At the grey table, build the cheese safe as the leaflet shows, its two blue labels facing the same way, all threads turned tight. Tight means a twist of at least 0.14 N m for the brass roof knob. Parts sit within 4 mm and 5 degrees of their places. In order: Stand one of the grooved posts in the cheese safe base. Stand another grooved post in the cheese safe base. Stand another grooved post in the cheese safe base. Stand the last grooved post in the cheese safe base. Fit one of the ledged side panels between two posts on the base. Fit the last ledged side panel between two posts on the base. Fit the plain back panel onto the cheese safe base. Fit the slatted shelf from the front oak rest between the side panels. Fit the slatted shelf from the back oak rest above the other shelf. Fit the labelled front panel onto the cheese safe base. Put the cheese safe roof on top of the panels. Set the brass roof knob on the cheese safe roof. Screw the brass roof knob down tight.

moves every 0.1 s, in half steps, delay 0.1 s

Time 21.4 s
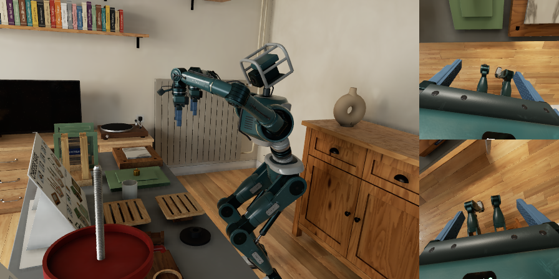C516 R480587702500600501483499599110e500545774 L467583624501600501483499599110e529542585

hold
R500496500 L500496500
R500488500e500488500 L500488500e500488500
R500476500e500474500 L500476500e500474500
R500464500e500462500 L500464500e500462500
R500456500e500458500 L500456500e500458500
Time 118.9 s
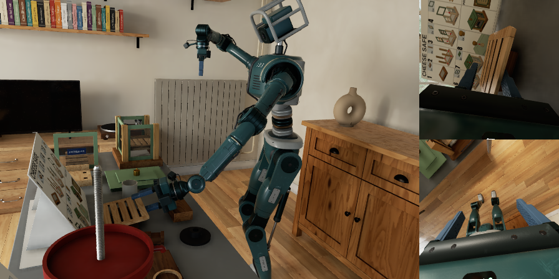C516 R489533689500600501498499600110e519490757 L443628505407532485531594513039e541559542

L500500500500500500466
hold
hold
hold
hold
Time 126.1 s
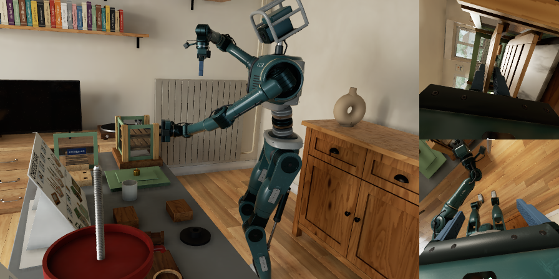C516 R489533689500600501498499600110e519490757 L420606662402500481500600500018e519574622

L555500521e508518473
L576500514
L577498495
L569500456
L554500420
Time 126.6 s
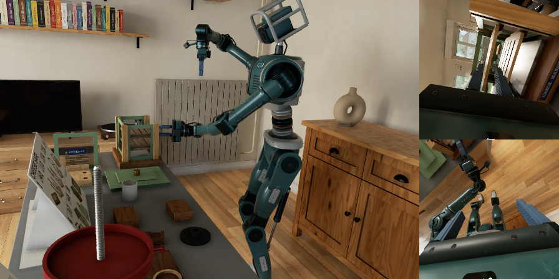C516 R489533689500600501498499600110e519490757 L437605662402500481500600500025e522581609

L546500398
L544500396e519504386
L543498394e521494389
L537496394e525488395
L526488392e528480398
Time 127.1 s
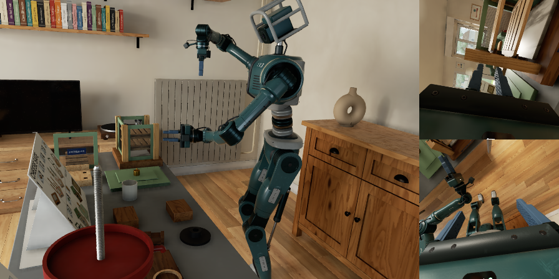C516 R489533689500600501498499600110e519490757 L449604635402500481500600500025e528581579

L514482391e527472402
L497474391e524462409
L485470392e522456416
L480466396e524452424
L480466396e527452429
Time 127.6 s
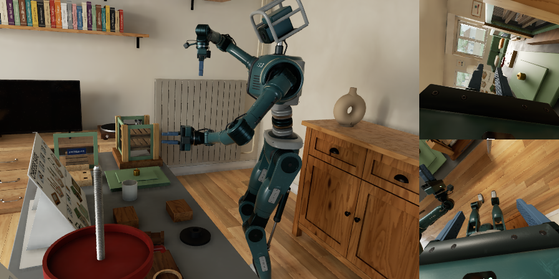C516 R489533689500600501498499600110e519490757 L448598607402500481500600499025e534571555

L480464396e528448433
L480466396e530448439
L480466398e531446445
L480466398
L480464396
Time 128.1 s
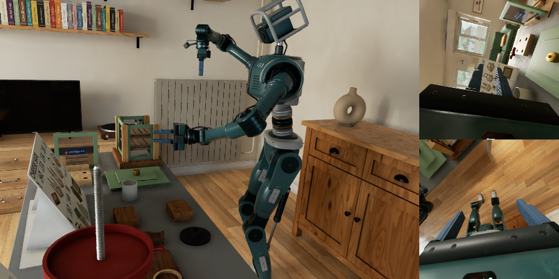C516 R489533689500600501498499600110e519490757 L443588580402499481499600499025e542558540

L480466396
L480466396
L478466398
L480466404
L485472417
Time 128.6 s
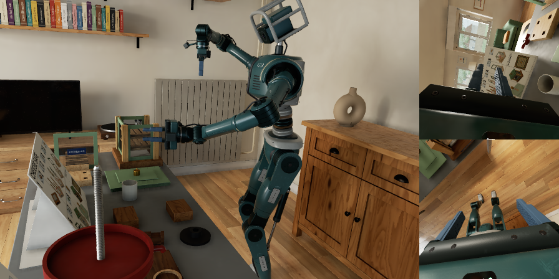C516 R489533689500600501498499600110e519490757 L438579553402499481499600499025e551547532

L491482449
hold
hold
L500500500
B501500499
B504504495
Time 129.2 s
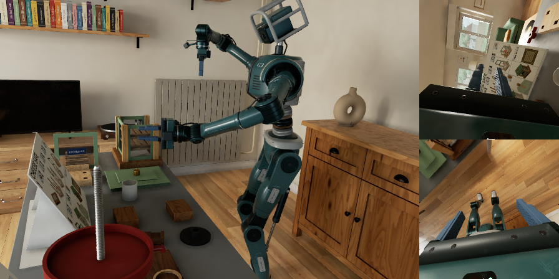C516 R489533689500600501498499600110e519490757 L437577547402499481499600499025e553545531

B510510486
B517518476
B524524467
B529529461
B532532456
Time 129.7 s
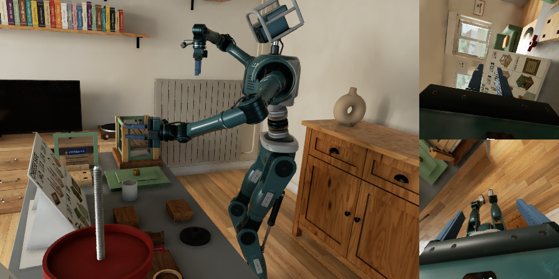C516 R482533689500600501508499600110e519490753 L417577552400499490499600499025e531545525

B533533455
B532532456
B529529459
B525525465
B519519473
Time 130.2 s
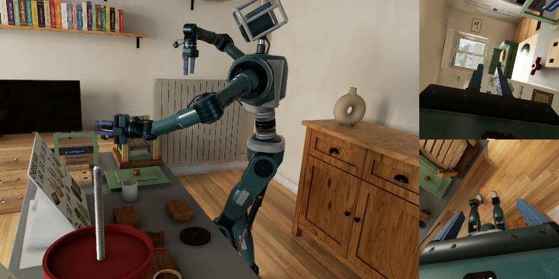C516 R471533689500600501523499597110e518490747 L386577563400499506499600500025e495545520

B512512483
B505505492
hold
B500500500
B501502498
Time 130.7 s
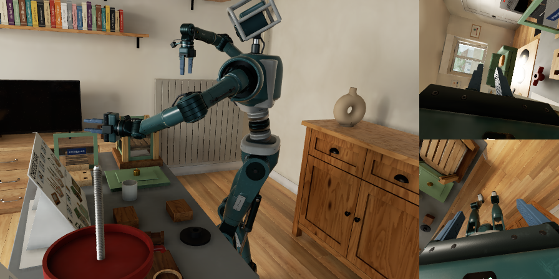C516 R470533690500600501526499597110e517490746 L380577567400499509499600500025e487545519

B503503496
B503503496
B504504495
B504505494
B505505493
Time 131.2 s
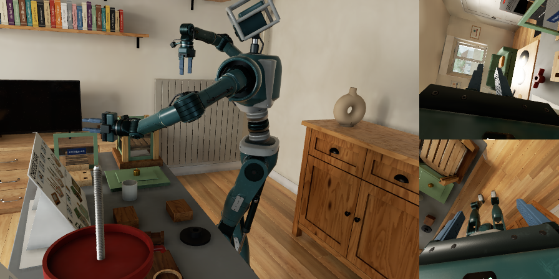C516 R469533690500600501528499596110e517490745 L377577568401499511499600500025e483545519

B505505493
B506506492
B506507491
B506507491
B507507490
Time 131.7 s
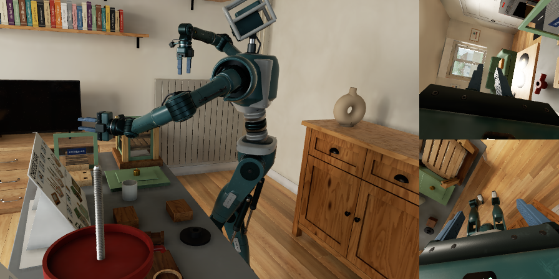C516 R466533690500600501531499595110e517490744 L371577571401499513499600500025e476545519

B507507490
B507508490
B507508490
B508508489
B508508489
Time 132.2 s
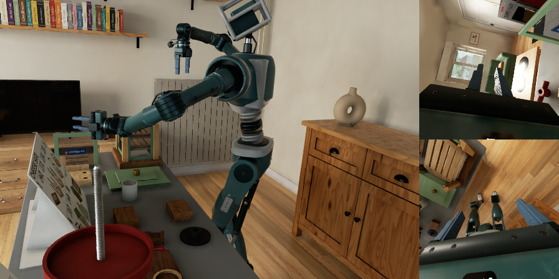C516 R464533690500600501534499594110e516490743 L364577576401499517499600500025e467545520

B508508489
B508508489
B507508489
B507508490
B507508490
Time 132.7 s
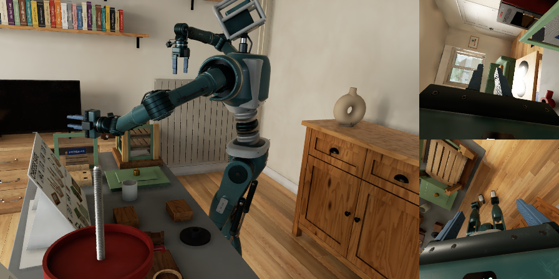C516 R461533691501600501538499593110e516490741 L357577580402499521499600500025e458545520

B507507490
B506506491
B506506491
B506506492
B505506493
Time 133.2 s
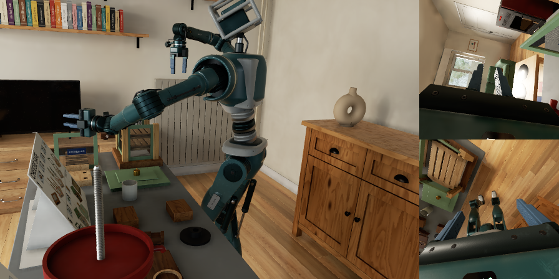C516 R459533692500600501541499591110e515490740 L352577585403499524499600500025e450545521

B505505494
B504504494
B503503495
B502503496
B502503497
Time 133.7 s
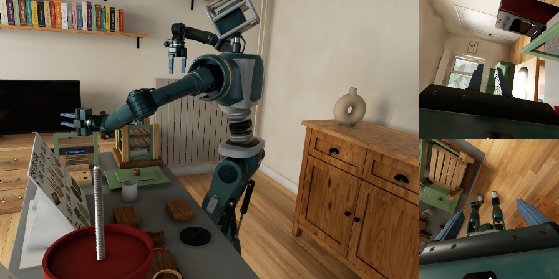C516 R458533692501600501543499590110e515490740 L348577587404499526499600500025e445545522

hold
B501501499
hold
hold
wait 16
B501498499
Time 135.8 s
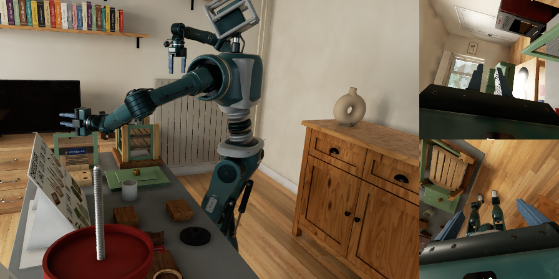C516 R457533692501600501543499590110e515490739 L347577588404499527499600500025e444545522

B506492495
B512483491
B517477487
B517476487
B514481489
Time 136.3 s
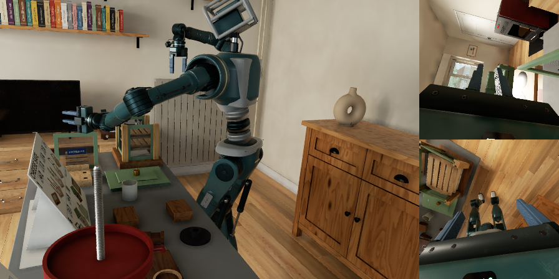C516 R458533706501600500546499589110e517490750 L345577605405499530499600500025e439545535

B507490495
hold
hold
hold
hold
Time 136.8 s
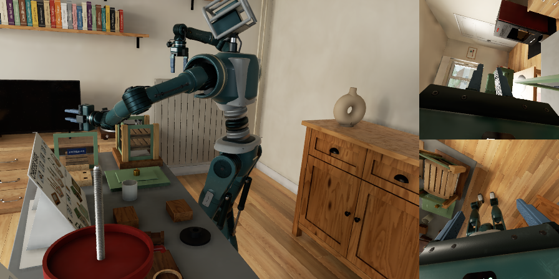C516 R458533708501600501547499588110e518490753 L344577608405499531499600500025e438545539

hold
hold
hold
L480498509492500494510
L459494519482500486500
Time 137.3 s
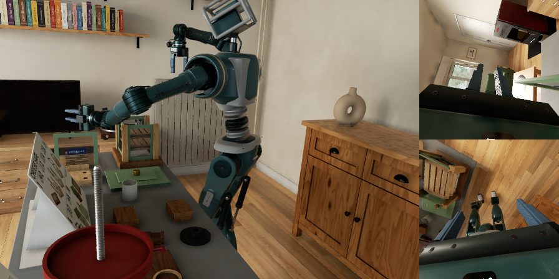C516 R458533709501600501547499588110e518490753 L343577609405501531501600498026e437545539

L450492523476500479500
L456498521473502476500
L465500517471502476500
L472502513471504476500
L482506509471504474500
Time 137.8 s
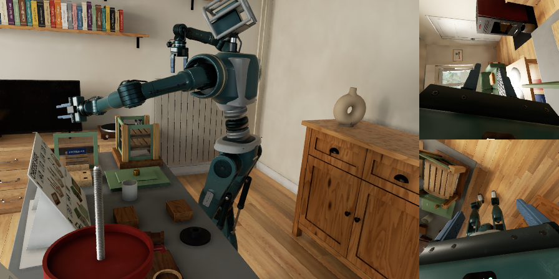C516 R458533709501600501547499588110e518490753 L332576614408527528520595474035e431539546

L487510505471506474500
L492512502471506474500
L498514499473506474500
L504516499473508474500
L507516496473508474500
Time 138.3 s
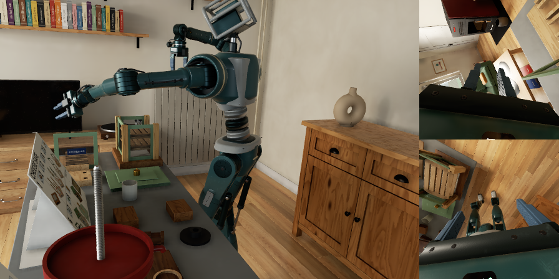C516 R458533709501600501547499588110e518490753 L330580615419554523539578451035e426530551

L509516496475510473500
L513518495475510473500
L517520494475510473500
L518520491475512473500
L520518491477512473500e488484526
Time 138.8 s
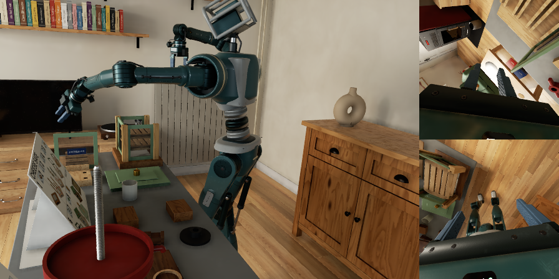C516 R458533709501600501547499588110e518490753 L334584613437576515549554431035e423525557

L520518491479512472500
L520518491479514472500
L522520488478514470500
L522518490480514470500
L522516490480514470500
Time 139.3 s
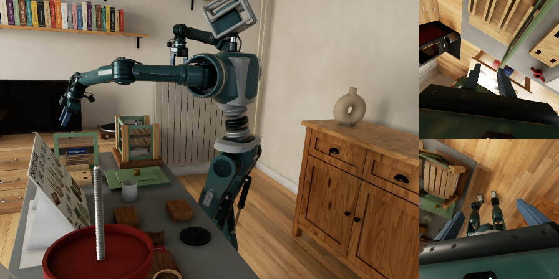C516 R458533709501600501547499588110e518490753 L340589611461592505550526417035e420523564

L522516490481516472500
L522514490482516471500
L520512491485514473500
L517510494488512476500
L511508495492506485500
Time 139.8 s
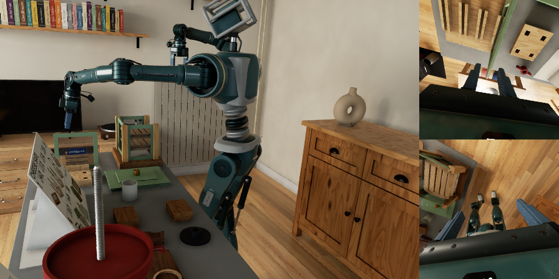C516 R458533709501600501547499588110e518490753 L345592609485599495541502409035e417525574

hold
L500500498500500500500
hold
hold
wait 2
L500498498
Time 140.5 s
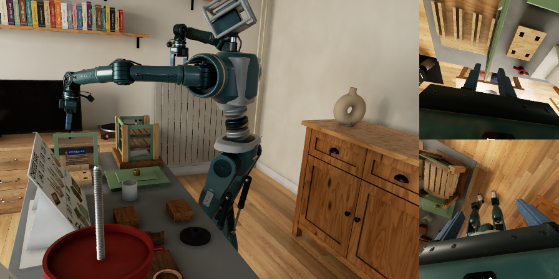C516 R458533709501600501547499588110e518490753 L346593608487599494540500409035e417525575

hold
L500500498
hold
hold
L500500500500500500487
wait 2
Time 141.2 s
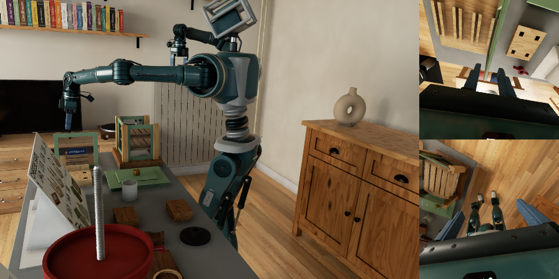C516 R458533709501600501547499588110e518490753 L346593608487599494540500409026e417525575

hold
L500512500
L500536500
L502556500
L502560500e499520511
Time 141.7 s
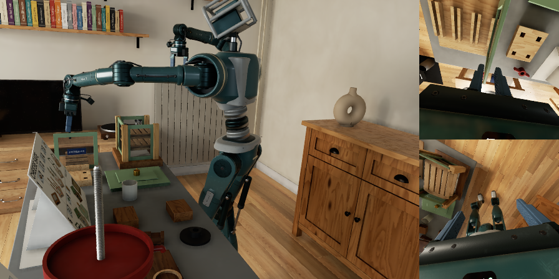C516 R458533709501600501547499588110e518490753 L346599608487599494541500409022e417528576

L500544500e499516511
L498520500
hold
hold
L500500500498500500478
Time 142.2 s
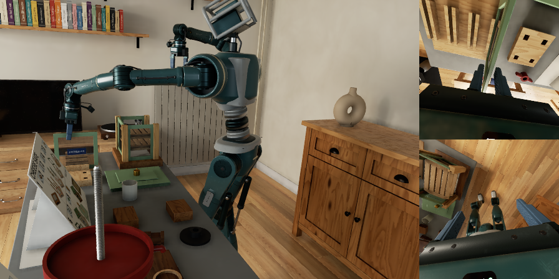C516 R458533709501600501547499588110e518490753 L346605608487599494540500409022e417531577

hold
hold
hold
hold
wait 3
L500474500
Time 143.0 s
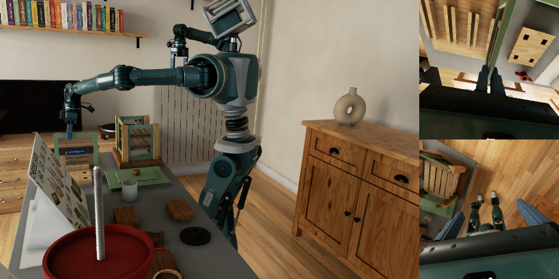C516 R458533709501600501547499588110e518490753 L346605608487599494541499409007e417531578

L500448500
L505430503500498500500
L515424509500494500500
L527414518500486500500e505450480
L541406525502478500500e507448478
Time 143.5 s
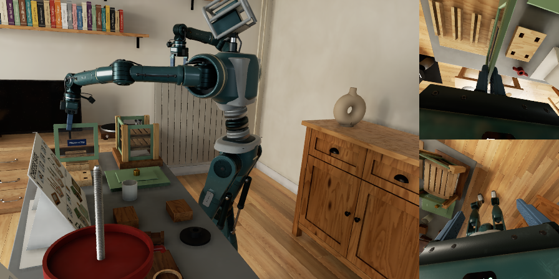C516 R458533709501600501547499588110e518490753 L348590609487599493543500410007e418522573

L549402529500474498500e510450483
L551400530500472498500e510452489
L551400530500472500500e511450493
L553402532500472500500
L558408535500470498500
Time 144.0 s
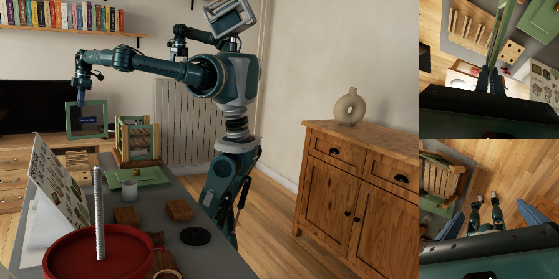C516 R458533709501600501547499588110e518490753 L360564617488599490563500423007e420509569

L563418538501468498500
L568444541502464500500
L573470543500462500500e506472509
L575488545500460498500
L575496545500460498500
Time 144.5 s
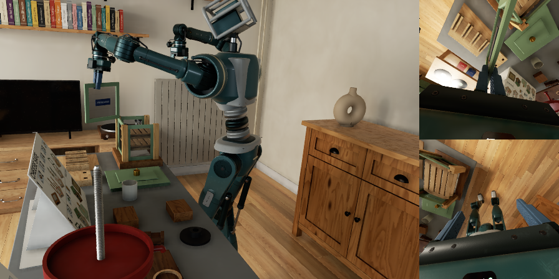C516 R458533709501600501547499588110e518490753 L380549628492599487586500449007e422501571

L573500545500460498500
L573500543502462500500
L575498543502460500500
L575498543500460500500e502484524
L575498545500460498500e503480528
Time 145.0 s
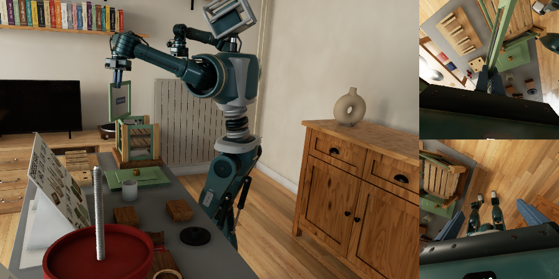C516 R458533709501600501547499588110e518490753 L397549639497599485598500479007e422498577

L575500545500460498500e502482531
L575500545502460500500e502484531
L573500543502460500500e504484532
L575498543502460500500
L575498543500462498500
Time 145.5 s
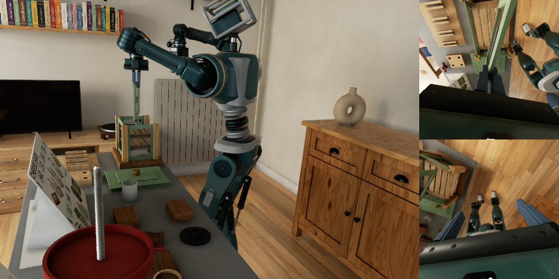C516 R458533709501600501547499588110e518490753 L417548650502599485599500515007e423494585

L570498542500464498500
L561500536500468500500
L536500522502480500500
L512498507502492500500
hold
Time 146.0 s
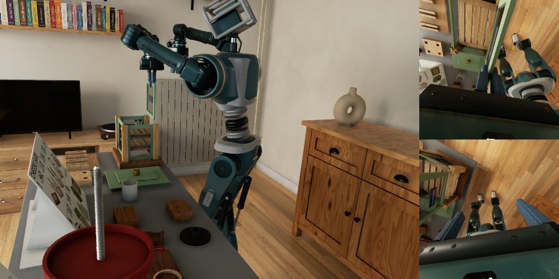C516 R458533709501600501547499588110e518490753 L431548659506599486592500540007e424491592

L500500500
L500502502
L500510502
L500520502
L500524500e499502504
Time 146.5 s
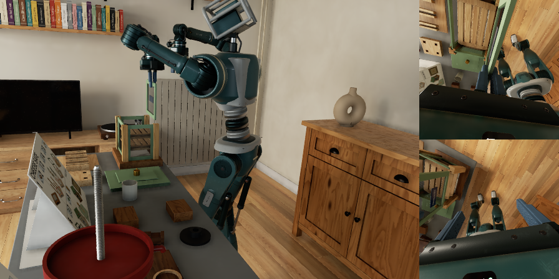C516 R458533709501600501547499588110e518490753 L431549659507599486592499540007e423492592

L500522500
L500520500
L500520500
L500512500
L500504500
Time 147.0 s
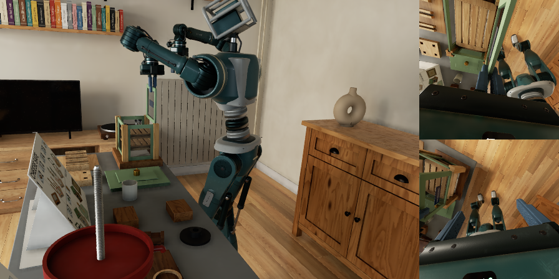C516 R458533709501600501547499588110e518490753 L431555659507599486592499540007e423494592

hold
hold
L500530500
L500562500
L500582500
L500582500e488532511
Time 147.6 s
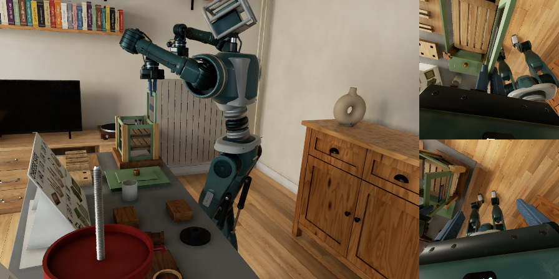C516 R458533709501600501547499588110e518490753 L431564659507599486592500540007e421499593

L500584500e489534515
L500582500e489538515
L500580500e491536513
L500574500
L500562500500500500500
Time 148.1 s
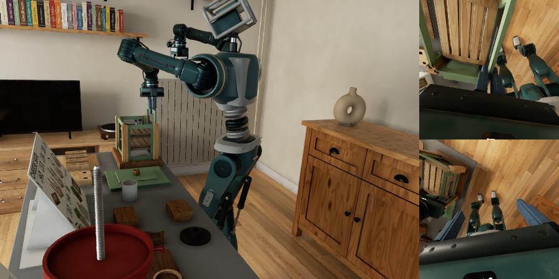C516 R458533709501600501547499588110e518490753 L431586659507599486592500540007e418508597

L500550500
L500540500
L500532498
L500520500
hold
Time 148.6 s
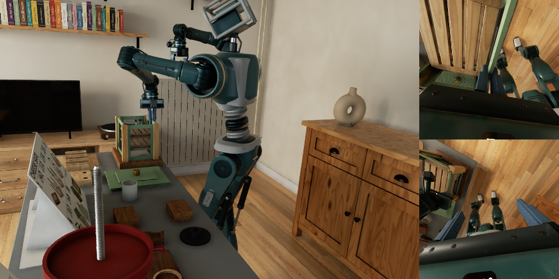C516 R458533709501600501547499588110e518490753 L431597659507599486591500540007e417513599

hold
hold
L500502500500500500511
hold
hold
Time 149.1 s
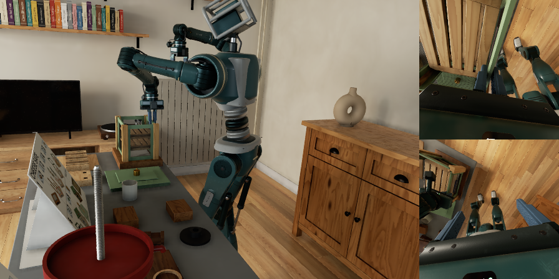C516 R458533709501600501547499588110e518490753 L431598659507599486591500540018e417514599

hold
hold
hold
hold
L500470500500500500510
L500442500e505466488
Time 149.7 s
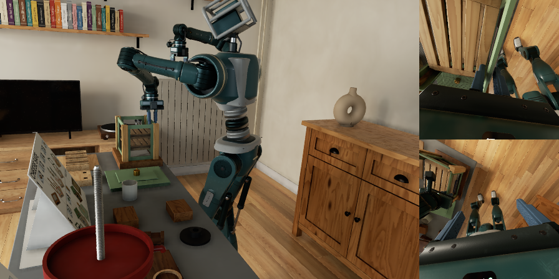C516 R458533709501600501547499588110e518490753 L431597659507599486591500540018e417513599

L500432500e507460488
L500442500
L500464500
hold
hold
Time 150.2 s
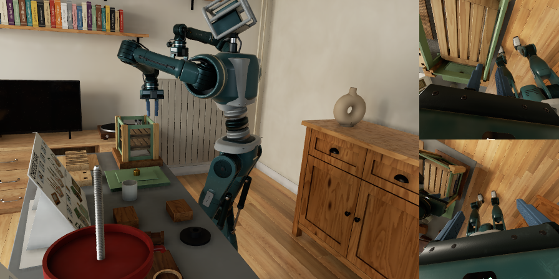C516 R458533709501600501547499588110e518490753 L431584659507599486592500540028e418506596

hold
B499501502
B495505508
B490510517
B485515527
B480519536
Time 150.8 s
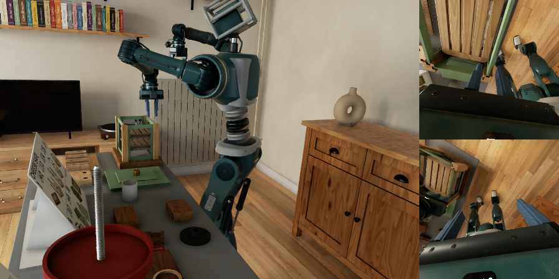C516 R456533701501600500543499590110e514490748 L432584650507599486590500544028e422506586

B475524544
B471527551
B468530556
B465533561
B463535564
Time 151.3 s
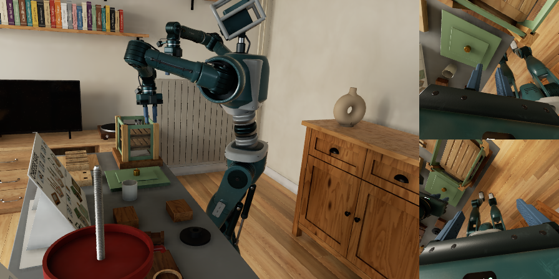C516 R453533666501600501525499597110e500490723 L438584611510599488580500561028e440506547

B461535567
B460535568
B461535568
B463534565
B465533562
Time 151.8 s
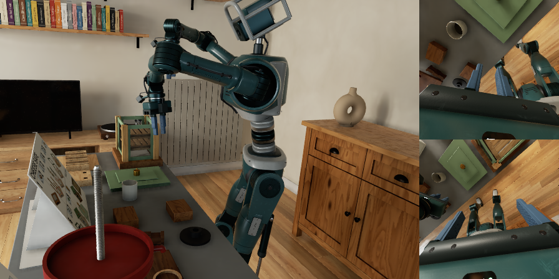C516 R459533620500600501501499600110e491490687 L458584563512599491562500578028e475506502

B467531558
B470528553
B474524545
B479520537
B484516529
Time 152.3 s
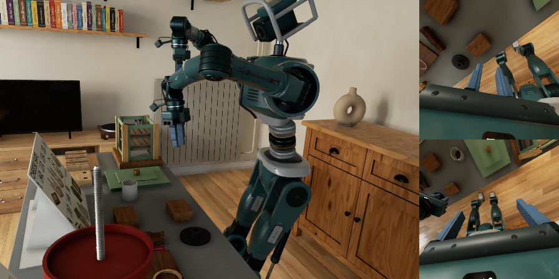C516 R470533588500600501482499598110e489490660 L480584532514599493547500588028e508506475

B489511521
B494506511
hold
hold
hold
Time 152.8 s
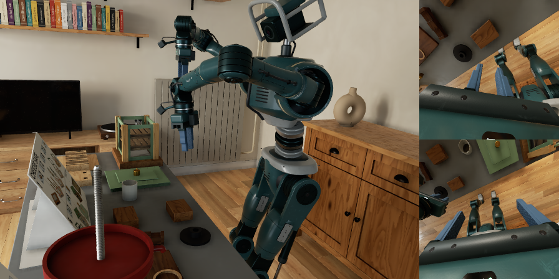C516 R473533582500600501479499598110e490490654 L485584526514599494544500590028e515506470

hold
hold
R481538505500508500460
R459578510500514500460
R448600515500518500460
